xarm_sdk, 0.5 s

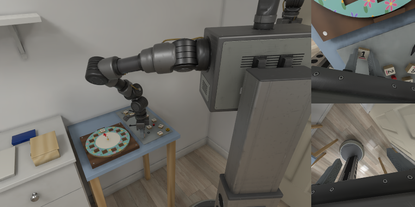R 454 -358 487, 0 0 -100, 0 -100 0, 110. L 272 457 26, 0 0 -100, 100 -4 0, 25. Camera -621 376 755, 86 -1 -50, -3 -100 -4
right.set_servo_cartesian([453.6, -357.7, 487.0, 180.0, 0.0, 0.0])
right.set_gripper_position(850)
left.set_servo_cartesian([272.2, 457.0, 26.0, -179.9, 0.1, 87.8])
left.set_gripper_position(192)

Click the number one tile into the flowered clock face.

right.set_servo_cartesian([453.5, -357.8, 487.1, 180.0, 0.0, 0.0])
left.set_servo_cartesian([285.0, 501.8, 82.3, -180.1, 0.1, 74.5])
left.set_gripper_position(0)
